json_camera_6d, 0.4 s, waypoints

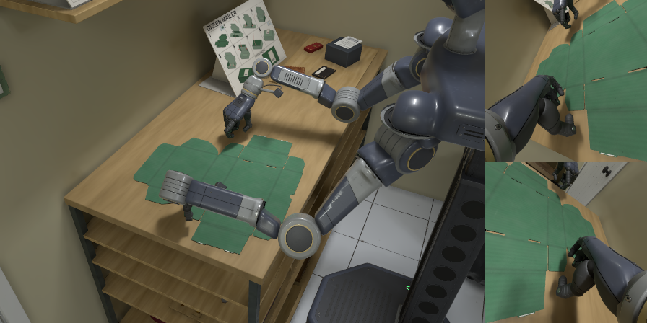R -15 -90 1522, -5 80 60, -72 39 -57, 29, tips 15 16 108, 16 76 108, 7 44 74, -10 40 66, -21 39 59. L -146 131 1258, 0 72 69, 6 69 -72, 28, tips 16 -17 108, 16 -76 107, 6 -43 74, -10 -40 65, -22 -39 59. Base. Camera 1762, 0 -77 -64
{"right": {"position": [-0.015, -0.090, 1.522], "rotation": [0.692, 0.461, -0.556, -0.721, 0.392, -0.572], "gripper": 0.029, "thumb": [0.015, 0.016, 0.108], "index": [0.016, 0.076, 0.108], "middle": [0.007, 0.044, 0.074], "ring": [-0.010, 0.040, 0.066], "little": [-0.021, 0.039, 0.059]}, "left": {"position": [-0.146, 0.131, 1.258], "rotation": [0.998, -0.042, 0.048, 0.064, 0.688, -0.723], "gripper": 0.028, "thumb": [0.016, -0.017, 0.108], "index": [0.016, -0.076, 0.107], "middle": [0.006, -0.043, 0.074], "ring": [-0.010, -0.040, 0.065], "little": [-0.022, -0.039, 0.059]}, "base": [0.000, 0.000, 0.000]}

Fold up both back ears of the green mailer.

{"right": {"position": [-0.026, -0.060, 1.538], "rotation": [0.708, 0.454, -0.541, -0.705, 0.400, -0.586], "gripper": 0.029, "thumb": [0.016, 0.016, 0.107], "index": [0.016, 0.077, 0.107], "middle": [0.006, 0.043, 0.074], "ring": [-0.010, 0.040, 0.067], "little": [-0.021, 0.039, 0.060]}, "left": {"position": [-0.149, 0.149, 1.283], "rotation": [0.997, -0.052, 0.063, 0.081, 0.688, -0.722], "gripper": 0.029, "thumb": [0.016, -0.016, 0.107], "index": [0.016, -0.078, 0.107], "middle": [0.007, -0.044, 0.074], "ring": [-0.010, -0.040, 0.066], "little": [-0.021, -0.039, 0.060]}, "base": [0.001, 0.000, 0.000]}
